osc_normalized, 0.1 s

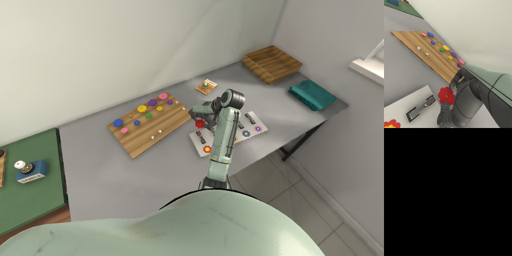R 591 203 58, 0 1 -100, 29 96 1, 25, tips 23 25 129, 22 86 131, 8 54 76, -13 51 67. Base. Head 24 54. Camera 97 29 741, 54 24 -81, 41 -91 0

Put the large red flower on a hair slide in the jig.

[0.006, -0.048, -0.010, -0.007, 0.010, -0.019, 0.82, 0.000, 0.000, 0.000, 0.000, 0.000, 0.000, 0.000, 0.000, 0.000, 0.000, 0.000, 0.000, 0.000, 0.000, 0.000, 0.000, 0.000]
